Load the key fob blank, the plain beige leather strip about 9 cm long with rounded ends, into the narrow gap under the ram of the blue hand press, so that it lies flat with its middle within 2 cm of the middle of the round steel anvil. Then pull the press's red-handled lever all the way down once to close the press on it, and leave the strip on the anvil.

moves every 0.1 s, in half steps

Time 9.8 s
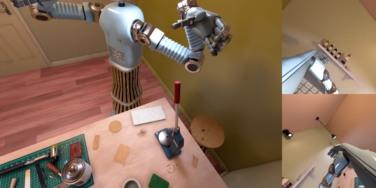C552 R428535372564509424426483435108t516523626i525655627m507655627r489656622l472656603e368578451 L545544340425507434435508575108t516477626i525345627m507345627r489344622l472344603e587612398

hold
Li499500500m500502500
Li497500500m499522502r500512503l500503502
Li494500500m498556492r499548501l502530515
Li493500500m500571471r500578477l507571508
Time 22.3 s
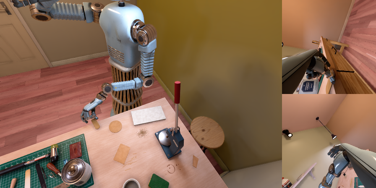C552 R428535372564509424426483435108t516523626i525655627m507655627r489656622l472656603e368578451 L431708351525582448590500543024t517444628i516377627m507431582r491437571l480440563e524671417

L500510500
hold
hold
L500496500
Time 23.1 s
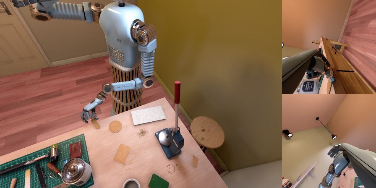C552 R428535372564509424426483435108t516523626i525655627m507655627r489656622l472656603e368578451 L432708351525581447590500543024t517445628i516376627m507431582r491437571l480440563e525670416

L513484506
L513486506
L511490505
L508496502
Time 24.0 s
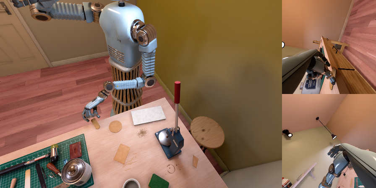C552 R428535372564509424426483435108t516523626i525655627m507655627r489656622l472656603e368578451 L434705353526581447590500544027t517447628i516375627m507431582r491437571l480440563e527670417

L499506504500488500500e486502506
L497510503500486500500e485502495
L498512501500488500500e487502494
L499514502500492500500e494500492
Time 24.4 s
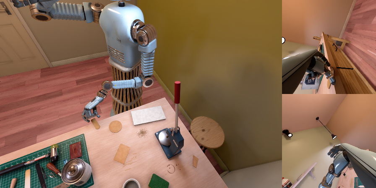C552 R428535372564509424426483435108t516523626i525655627m507655627r489656622l472656603e368578451 L434707353531581450585500553027t517447628i516375627m507431582r491437571l480440563e524671417

L499514502500496500500e499498489
L500512500e502498488
L500508500e502498492
hold
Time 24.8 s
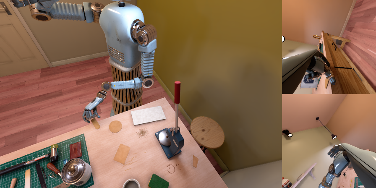C552 R428535372564509424426483435108t516523626i525655627m507655627r489656622l472656603e368578451 L434710353532581451584500554027t517447628i516375627m507431582r491437571l480440563e524670415

hold
hold
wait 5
L499500498t499499500i500501500
L497500495t499498500i500503500m501501497r500500498l501500498
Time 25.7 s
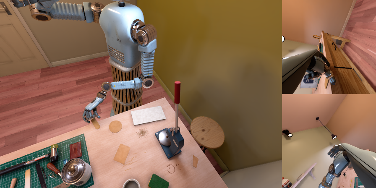C552 R428535372564509424426483435108t516523626i525655627m507655627r489656622l472656603e368578451 L434710353532581451584500554026t516446628i516376627m507431582r491437571l480440563e524670415

L499500496t500495500i500505500m501500500r499500500l501500500
Li500505500r500500501
Lt499496499i500505500
Lt499496499i500505500
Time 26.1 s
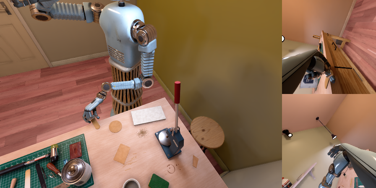C552 R428535372564509424426483435108t516523626i525655627m507655627r489656622l472656603e368578451 L434710353532581451584500554019t517442627i516382627m507430582r491437572l480440563e524670415

Lt499496499i500505500
Lt499495499i500505500m500501500
Lt499495499i500505500
Lt499495499i500505500
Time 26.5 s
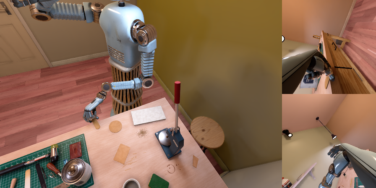C552 R428535372564509424426483435108t516523626i525655627m507655627r489656622l472656603e368578451 L434710353532581451584500554011t518436627i516388627m507430582r491437572l480440563e524670415

Lt499500500i500501500
Lt499499500i501502500m500501499r499500499
Lt499496500i501505499m500501496r499500497l500500497
L500498500t499494500i501507499r500501496l501500496
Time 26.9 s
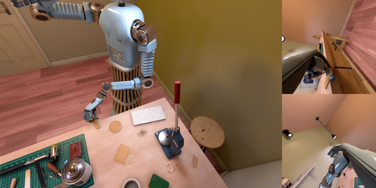C552 R428535372564509424426483435108t516523626i525655627m507655627r489656622l472656603e368578451 L434710353532581451584500554009t518435627i517389627m507430581r490437570l479440561e524670415

L500490500t499495499m500501496r500500496
L502480499t499493499i501509499m500501496r500500496l501500496
L511474491r500500496
L522474482500498500500m501501496r500500496l501500497
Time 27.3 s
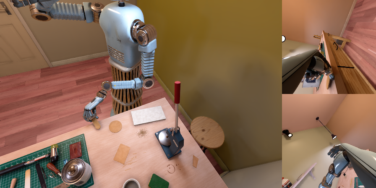C552 R428535372564509424426483435108t516523626i525655627m507655627r489656622l472656603e368578451 L436705351532581451584500554007t517434627i516390628m506431580r491438565l479439557e525670414

L540476470500496500500r500500496l501500497
L558476459500496500500
L573476457502496501500t499494499r499500497l500500497
L584478463502494501500
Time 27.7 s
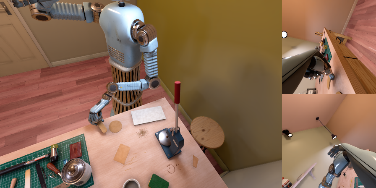C552 R428535372564509424426483435108t516523626i525655627m507655627r489656622l472656603e368578451 L449700343533582453582500557007t518433627i516389628m507431579r491438561l479439553e535668410

L594484480500494500500r499499498l500499498e577476502
L597490496500494500500e583474517
L598494507500494500500e583470529
L599498511500492500500r500498499l500499499e581466537
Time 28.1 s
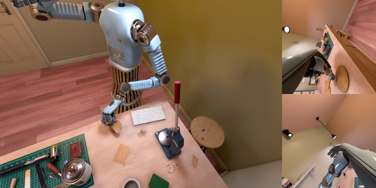C552 R428535372564509424426483435108t516523626i525655627m507655627r489656622l472656603e368578451 L469698342534582454580500560007t518433627i516389628m507431579r490438559l479438552e553661414

L598498513500492500500
L598500513500494500500
L598500513502494501500r499498499l501500499
L598498513502494501500
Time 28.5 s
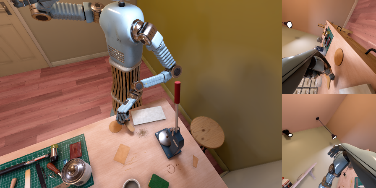C552 R428535372564509424426483435108t516523626i525655627m507655627r489656622l472656603e368578451 L494698345536583457577500564007t518433627i516389628m507431579r490436558l478437551e570651423

L597496512500494500500
L598498513501494498500
L598498513501494498500
L598500509500492500500
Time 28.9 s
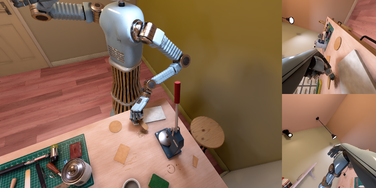C552 R428535372564509424426483435108t516523626i525655627m507655627r489656622l472656603e368578451 L516697348537583459574500567007t518433627i516389628m507431579r490435558l478437551e583637434

L595502497500494500500
L590504485500496500500
L579506474500496500500
L562508467501496498500
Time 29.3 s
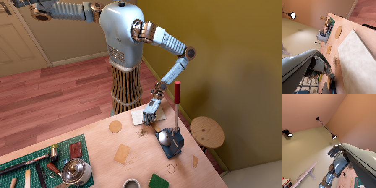C552 R428535372564509424426483435108t516523626i525655627m507655627r489656622l472656603e368578451 L534698344538584461572500569007t518433627i516389628m507431579r490435558l478437551e589627439

L542506471501496498500
L523502480
L509500490
hold
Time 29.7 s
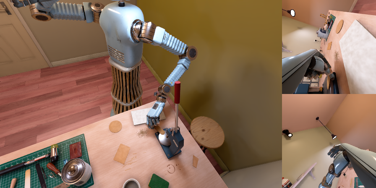C552 R428535372564509424426483435108t516523626i525655627m507655627r489656622l472656603e368578451 L539699340539584461571500570007t518433627i516389628m507431579r490435558l478437551e590625436

hold
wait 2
L506500493
L515500486
L524500476
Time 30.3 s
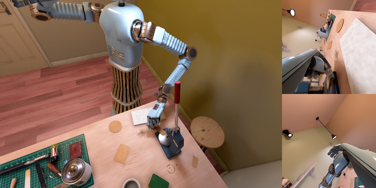C552 R428535372564509424426483435108t516523626i525655627m507655627r489656622l472656603e368578451 L541699339539584461571500570007t518433627i516389628m507431579r490435558l478437551e590624435

L533500468
L531500467
L525500474
L518502480
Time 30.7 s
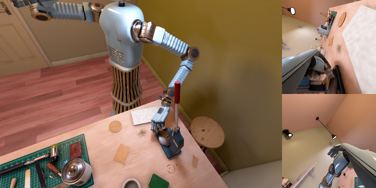C552 R428535372564509424426483435108t516523626i525655627m507655627r489656622l472656603e368578451 L547699332539584461571499570007t518433627i516389628m507431579r490435558l478437551e591622430

L515502486
L511506491
L503508497
L502508501
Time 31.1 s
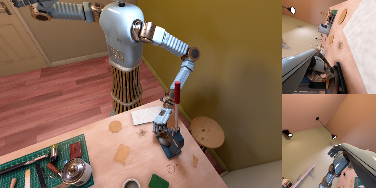C552 R428535372564509424426483435108t516523626i525655627m507655627r489656622l472656603e368578451 L549700330539583461571500570007t518433627i516390627m507431579r490435558l478437551e591622428

hold
hold
Lt499495499i501507499m500501497
Lt499498500i500502500m500500499
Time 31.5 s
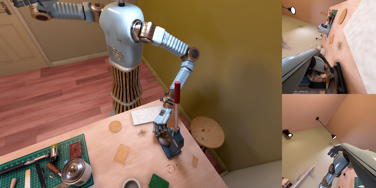C552 R428535372564509424426483435108t516523626i525655627m507655627r489656622l472656603e368578451 L549700330539583461571500570007t518434627i516390627m507431579r490435558l478437551e591622428

Lt500501500i500499500m500501500
Lt500503500i500497500m501500500
Lt500505500i500495500m500500499
L500506500t499504500i501493501m500500501r500503504l501501505
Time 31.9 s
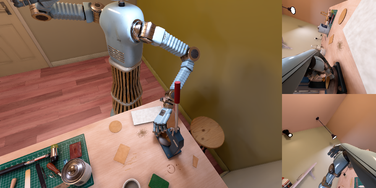C552 R428535372564509424426483435108t516523626i525655627m507655627r489656622l472656603e368578451 L549700330539583461571500570011t518437627i516388626m507431580r490435558l478437551e591622428

Lt498503500i501493501r500501505l501501504
Lt498501500i501494501r500501509l501501507
Lt498505501i500491501r500500507l501500504
L502498501t499507500i501489500m500500501r500500503l500499504
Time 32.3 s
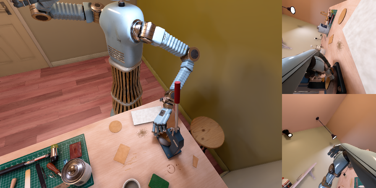C552 R428535372564509424426483435108t516523626i525655627m507655627r489656622l472656603e368578451 L549701330539583461571500570018t517440627i517379627m506432581r490437567l479439558e591622428

L499492502t499508500i500492500r500500503l501500502
L496488505i500499500r500500503l501500502
L491486510
L485482516i499503500r500500502l501500502
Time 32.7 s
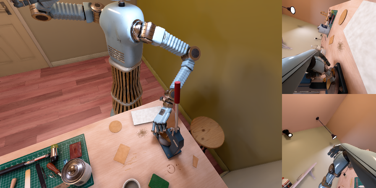C552 R428535372564509424426483435108t516523626i525655627m507655627r489656622l472656603e368578451 L548698331539584461571499570027t517446628i517373628m506432582r491437570l479439561e592621429

L477478522r500500502
L464472535i500501500
L457466546e505486525
L455466545e504486520
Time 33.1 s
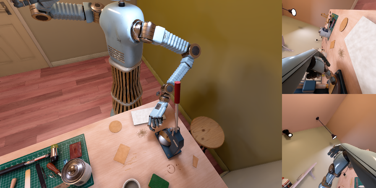C552 R428535372564509424426483435108t516523626i525655627m507655627r489656622l472656603e368578451 L541692338539583461571500571027t517446628i516375628m506432582r491437572l479439562e593618433

L461472538
L473480527
L483488516
L491494508
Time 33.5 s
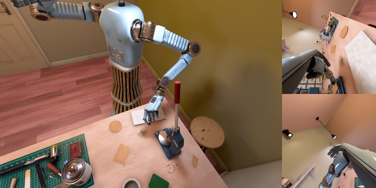C552 R428535372564509424426483435108t516523626i525655627m507655627r489656622l472656603e368578451 L535688344539583461571500571027t517446628i516375628m506432582r491437572l479439562e593617436

hold
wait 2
Lt499502500i500499500
Lt499510501i501491501m500496510r500500505l501501501
Lt499517501i504483501m499477533r499492526l503502518
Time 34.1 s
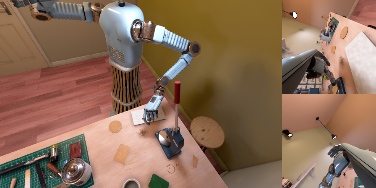C552 R428535372564509424426483435108t516523626i525655627m507655627r489656622l472656603e368578451 L534687345539583461571500570031t516449628i517372628m506431584r491437573l479439563e593617436

Lt500524500i506480500m499447544r497454551l500480548
Lt501519499i507480499m500424532r494420544l494434551
Lt500516497m501439511r498422519l490408518
Lm501468498r502454499l491430490
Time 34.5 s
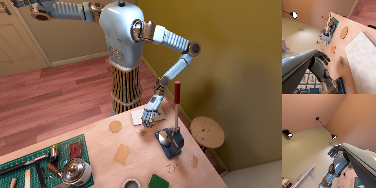C552 R428535372564509424426483435108t516523626i525655627m507655627r489656622l472656603e368578451 L534687345539583461571499570108t516476627i524346628m506351629r486355626l473361615e593617436

Lm501489497r503481495l498469484
Ll501492493
Lt500498501i500503500m500503500r500501499l502501500
L506496502499502504500t500482502i500512500m500512500r500511500l500512502
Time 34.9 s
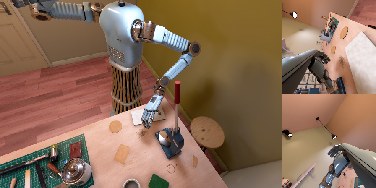C552 R428535372564509424426483435108t516523626i525655627m507655627r489656622l472656603e368578451 L534687345539583461571499570108t516477627i525346628m507346628r489346623l473348606e593617436

L513492504499504510500t500479501r500512500l499511500
L525486506498506520500i500511500m500511500r500512500l499509498
L536478507498508529500t500494499i500511500m500512500r500512500l500509498
L541474508497510532500i500511500m500512500r500512500l500511499
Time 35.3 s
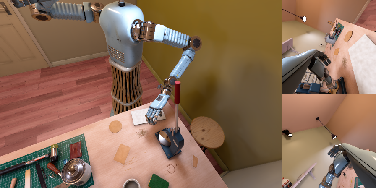C552 R428535372564509424426483435108t516523626i525655627m507655627r489656622l472656603e368578451 L540683346521588458574513566078t516459630i525364628m507365627r489365623l473365607e594612443

L544472507496510534500i500511500m500512500r500512500l500510499
L546474508495510536500t500497499i500510500m500505500r500505500l500504500
L546474508495512536500t500492500i500504500m500505500r500505500l500502500
L546474508496512534500t500499500i500499500m500501500
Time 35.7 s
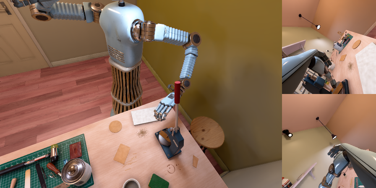C552 R428535372564509424426483435108t516523626i525655627m507655627r489656622l472656603e368578451 L549677348493589454573536558063t516453628i525374628m506374627r489374622l473372606e594609449

L544476505498510535500t500498500i500501500m500502500r500502500
L544476505498510535500t500496500
L544476505496510534500
L544476507496510534500t500496500
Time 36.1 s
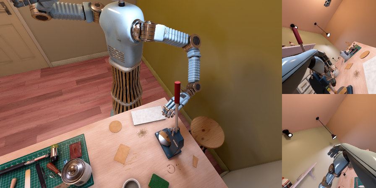C552 R428535372564509424426483435108t516523626i525655627m507655627r489656622l472656603e368578451 L558671349466582454565556551059t516450628i525375628m506375628r489375622l472373606e594611446

L542476506497510537500t500499500
L541476504499510537500t500498500i500502500m500502500
L539476501500510535500i500501500m500501500
L537472501500510535500t500498500
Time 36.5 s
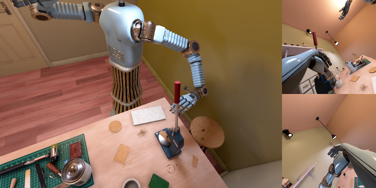C552 R428535372564509424426483435108t516523626i525655627m507655627r489656622l472656603e368578451 L566664350441568456550573546055t516448628i525376628m506376628r489375622l472373606e593618439

L535470502502508536500t500498500
L534466500504508535500i500501500
L530462499504508535500i500499500
L526458495508508536500
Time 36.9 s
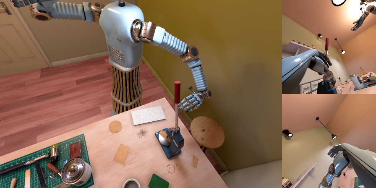C552 R428535372564509424426483435108t516523626i525655627m507655627r489656622l472656603e368578451 L573655351423550462532583545054t516447628i525376628m506376628r489375622l472373606e591623432

L523456494510508536500
L516450494513506533500
L511442493517506532500
L503436489522506530500
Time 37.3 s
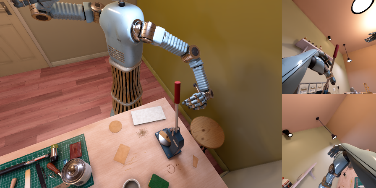C552 R428535372564509424426483435108t516523626i525655627m507655627r489656622l472656603e368578451 L576643350410533471512583554054t516447628i525375628m506376628r489375622l472373606e591621431

L498432487525504526500
L491428487527502523500
L484426485530502519500e517434534
L478426483533502516500e510446545
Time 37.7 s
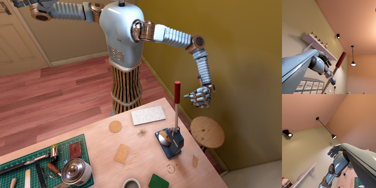C552 R428535372564509424426483435108t516523626i525655627m507655627r489656622l472656603e368578451 L573626347405523480502569572054t516447628i525375628m506376628r489375622l472373606e596608437

L474426482533502514500e497482558
L474424482533502514500e489508564
L478424483534500512500e488514553
L476434484530500511500e488516538
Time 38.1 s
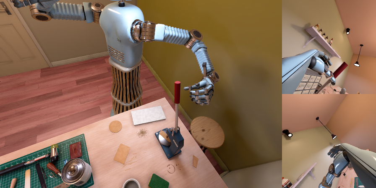C552 R428536372564509424426483435108t516523626i525655627m507655627r489656622l472656603e368578451 L568611343403518487498551586054t516447628i525375628m506376628r489375622l472373606e594606449

L469446486524500511500e491516524
L453468488517498507500e491522516
L440488490508498502500e491528510
L442498493
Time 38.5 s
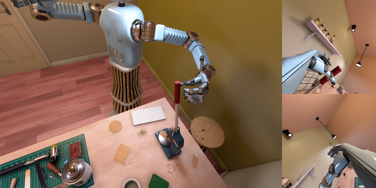C552 R428535372564509424426483435108t516523626i525655627m507655627r489656622l472656603e368578451 L556603340402515489496538592054t516447628i525375628m506376628r489375622l472373606e593610453

L449506495499500502500t500497500i500503500m500504500r500503500l500504500
L461508499t500496500i500504500m500505500r500505500l500505500
L472504502t500496500i500504500m500505500r500505500l500505500
L485502502t500496500i500505500m500505500r500505500l500505500
